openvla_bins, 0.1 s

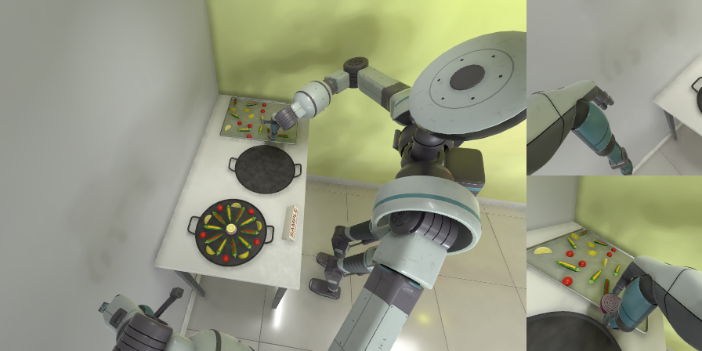R 54 -229 1359, -15 54 83, 6 -83 55, 28, tips 22 22 153, 22 86 155, 9 55 81. L -325 376 670, -3 57 82, 93 32 -19, 119, tips 21 13 152, 30 -130 154, 6 -130 154. Base. Camera 1925, 3 -57 -82

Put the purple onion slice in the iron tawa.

125 138 121 127 120 117 28 128 128 128 128 128 128 128 128 128 128 128 128 128 128 128 255 128 128 128 128 128 128 128 128 128 128 128 128
